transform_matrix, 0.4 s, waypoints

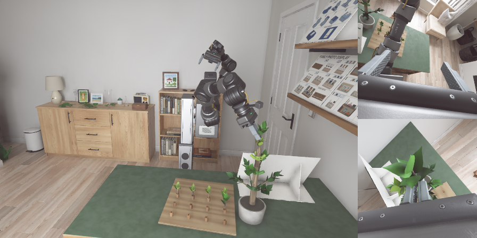R 249 -824 1273, 54 -12 -83, -43 -89 -15, 5. L 29 -175 1532, -32 -74 -59, -93 13 35, 110. Base. Camera -5 -1763 1627, -10 95 -29, 99 10 1
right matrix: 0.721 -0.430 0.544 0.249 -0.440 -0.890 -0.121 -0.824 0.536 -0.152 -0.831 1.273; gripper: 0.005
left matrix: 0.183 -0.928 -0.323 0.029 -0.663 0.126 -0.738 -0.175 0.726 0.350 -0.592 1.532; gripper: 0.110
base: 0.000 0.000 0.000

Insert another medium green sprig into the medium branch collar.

right matrix: 0.651 -0.733 0.197 0.307 -0.685 -0.679 -0.262 -0.843 0.326 0.036 -0.945 1.248; gripper: 0.000
left matrix: 0.183 -0.928 -0.324 0.029 -0.663 0.127 -0.738 -0.176 0.726 0.350 -0.592 1.533
